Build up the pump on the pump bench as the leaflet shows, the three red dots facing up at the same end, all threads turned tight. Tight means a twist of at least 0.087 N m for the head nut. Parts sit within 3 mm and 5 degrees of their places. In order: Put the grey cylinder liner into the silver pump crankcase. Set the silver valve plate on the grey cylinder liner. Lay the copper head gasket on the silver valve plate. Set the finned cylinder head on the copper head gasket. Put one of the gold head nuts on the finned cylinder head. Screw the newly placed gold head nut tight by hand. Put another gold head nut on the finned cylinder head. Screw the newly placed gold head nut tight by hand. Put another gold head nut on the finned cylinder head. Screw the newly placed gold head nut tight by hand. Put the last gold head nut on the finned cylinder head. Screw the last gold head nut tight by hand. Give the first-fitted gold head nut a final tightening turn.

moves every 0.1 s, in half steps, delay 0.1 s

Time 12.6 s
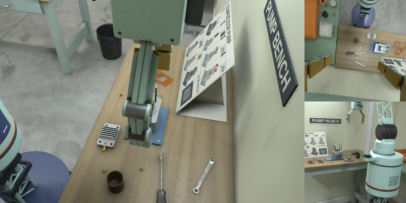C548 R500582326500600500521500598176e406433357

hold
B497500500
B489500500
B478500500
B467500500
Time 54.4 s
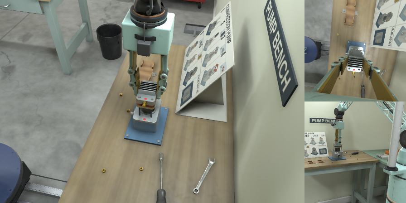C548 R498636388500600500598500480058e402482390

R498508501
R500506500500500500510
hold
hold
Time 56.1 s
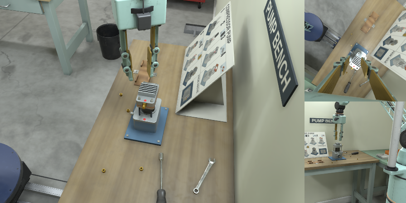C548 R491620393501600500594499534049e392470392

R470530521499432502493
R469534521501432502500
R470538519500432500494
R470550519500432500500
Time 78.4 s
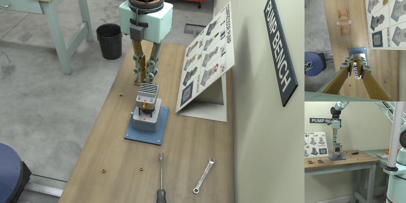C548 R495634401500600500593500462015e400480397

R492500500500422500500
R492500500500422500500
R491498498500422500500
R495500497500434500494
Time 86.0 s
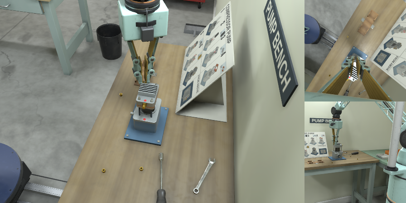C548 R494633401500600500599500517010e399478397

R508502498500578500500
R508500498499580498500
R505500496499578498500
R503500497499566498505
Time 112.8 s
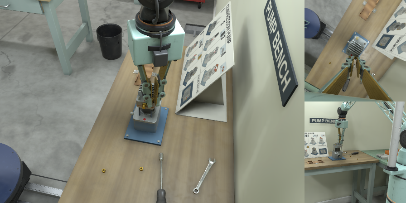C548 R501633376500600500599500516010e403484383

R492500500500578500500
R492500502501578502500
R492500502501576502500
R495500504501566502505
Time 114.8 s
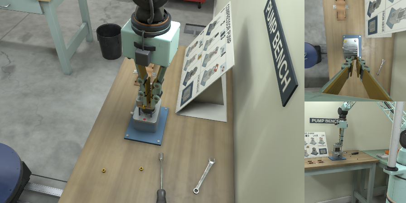C548 R500634376501600500591499457009e401482383

R498500501501510502500
R503500497501452502500
R507500496501426502500
R508500498501420502500
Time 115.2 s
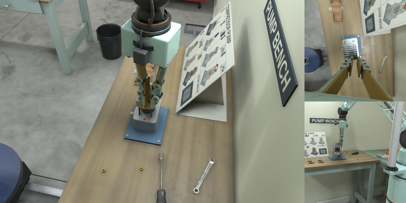C548 R500633376500600500592500462015e402482383

R506500500500422500500
R508500500500422500500
R509500502500422500500
R507500502500434500494
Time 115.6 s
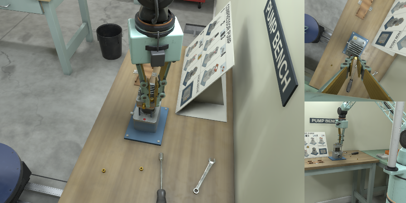C548 R501633376500600500598500522015e403484383

R500500500500490500500
R495500497499550498500
R491500498499576498500
R492500500500578500497
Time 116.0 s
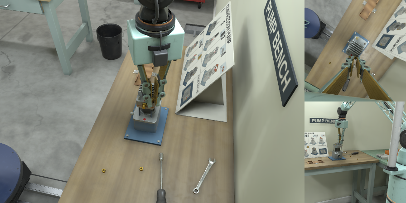C548 R501633376501600500599499517010e403484383

R492500500501578502500
R492500502501578502500
R492500502501578502500
R495500504501572502500
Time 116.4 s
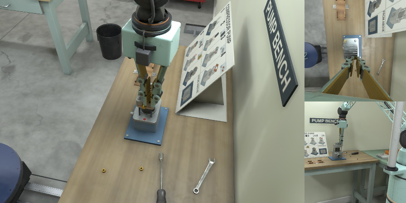C548 R500633376501600500590499457009e402482383

R496500501500542500500
R498500501500512500500
hold
hold
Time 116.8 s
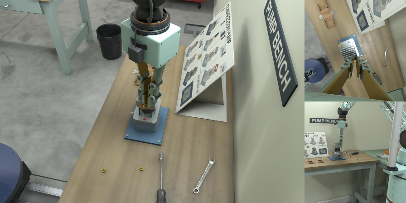C548 R499633376501600499576499435009e401482383

R501500498501466502505
R505500496501434502500
R505500496500422500500
R506500498499422498500
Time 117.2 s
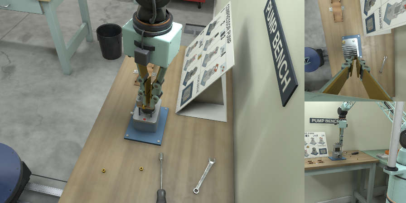C548 R500633376499600500593501462013e402483383

R508500500499422498500
R508500500500422500500
R508500500500422500500
R507500502500434500494
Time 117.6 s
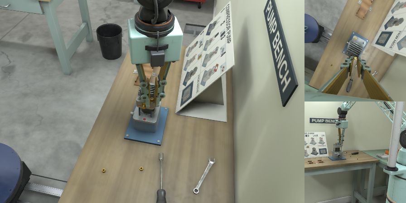C548 R501633376500600500598500522015e403484383

R501500502500490500500
R496500499500550500500
R493500498500576500500
R491500498500578500497
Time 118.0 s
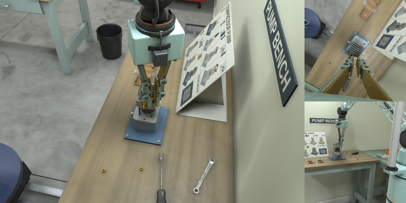C548 R501633376500600500599500517010e403484383

R492500500500578500500
R492500502500578500500
R492500502501578502500
R494500502501566502505
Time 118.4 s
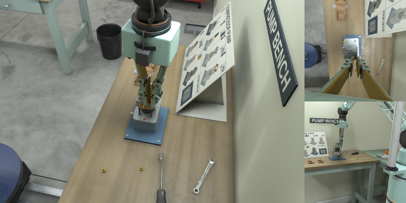C548 R500634376501600500590499457010e402482383

R498500501501510502500
R503500497501450502500
R507500496501426502500
R508500498500422500500
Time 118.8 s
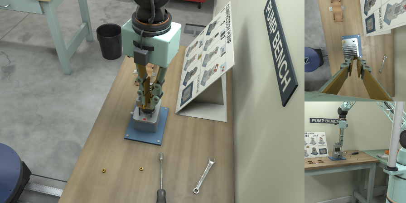C548 R500634376500600500593500462015e402482383

R508500500500422500500
R508500500500422500500
R509500502500422500500
R505498503500434500494
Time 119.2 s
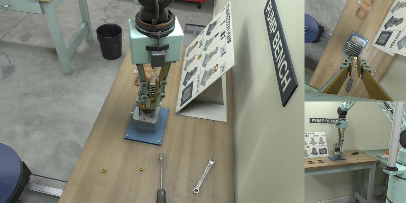C548 R501634376500600500598500522015e403484383

R500500500500490500500
R495502497500550500500
R493500498500576500500
R492500500500578500497
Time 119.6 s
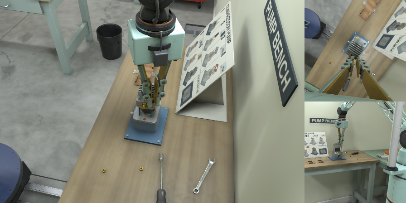C548 R501633376500600500599500517010e403484383

R492500500500578500500
R492500502500578500500
R492500502501576502500
R495500504501566502505
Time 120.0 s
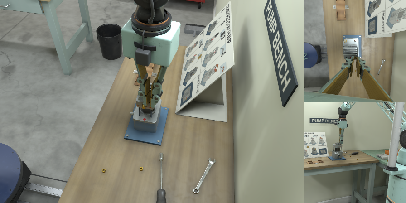C548 R500633376501600500590499457009e402482383

R498500501501510502500
R503500497501450502500
R507500496500426500500
R508500498500422500500
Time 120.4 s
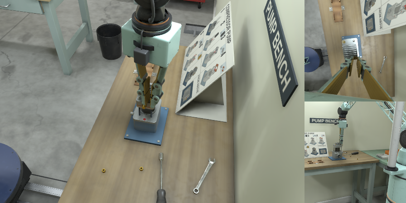C548 R500633376500600500593500462015e402482383

R506500500500422500500
R508502500500422500500
R509500502500422500500
R507498502500434500494
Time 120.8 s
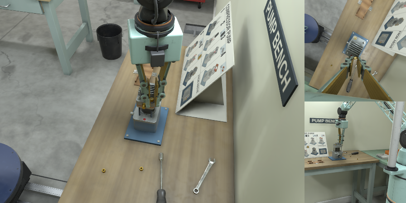C548 R501634376500600500598500522015e403484383

R500500500500490500500
R495502497500550500500
R493500498500574500500
R492500500500578500497
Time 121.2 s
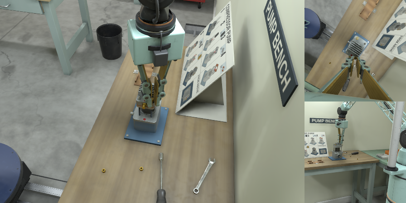C548 R501633376500600500599500517010e403484383

R492500500500578500500
R492500502500578500500
R492500502501578502500
R494500502501566502505
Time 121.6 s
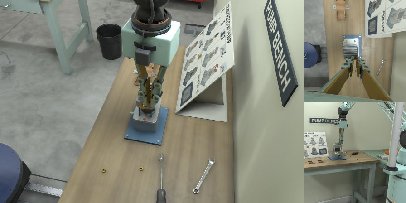C548 R500633376501600500590499457009e402482383

R498500501501510502500
R503500497501452502500
R505500496501424502500
R508500498500420500500
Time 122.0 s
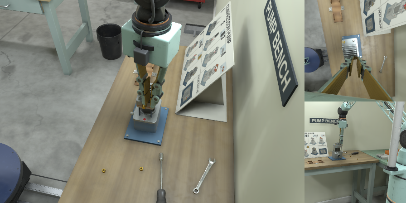C548 R500633376500600500592500462015e402483383

R508500500500422500500
R508500500500422500500
R509500502500422500500
R507500502500428500500
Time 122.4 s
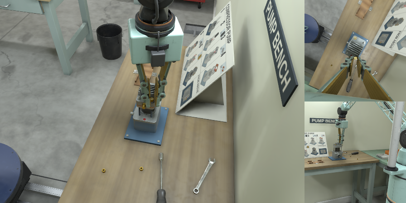C548 R501633376500600500598500522015e403484383

R502502501500458500500
R500502500500486500500
hold
hold
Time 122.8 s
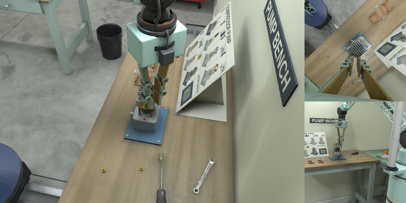C548 R502633376500600500588500548015e403485383

R498500499500534500494
R493500498500568500500
R491500498500578500500
R492500500500578500497
